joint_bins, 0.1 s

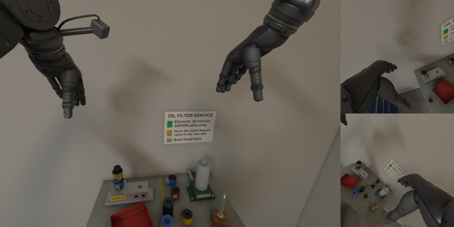R joints 5 138 40 86 127 -84 26, 405 -299 1305, 0 0 -100, 100 0 0, 96, tips 15 -12 123, 21 106 124, 4 106 125, -13 107 122, -28 104 102. L joints 119 13 -54 67 62 -113 44, 550 80 1248, 0 0 -100, -100 0 0, 96, tips 15 12 123, 21 -106 124, 4 -106 125, -13 -107 122, -28 -104 102. Torso joints 219. Base. Head -20 12. Camera 141 -32 1350, 89 -33 -30, -33 -94 4

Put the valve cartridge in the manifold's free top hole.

128 128 128 128 128 128 128 255 128 128 128 128 128 128 128 128 128 128 128 128 128 128 128 128 128 128 128 128 128 128 255 128 128 128 128 128 128 128 128 128 128 128 128 128 128 128 128 147 137 121 128 128
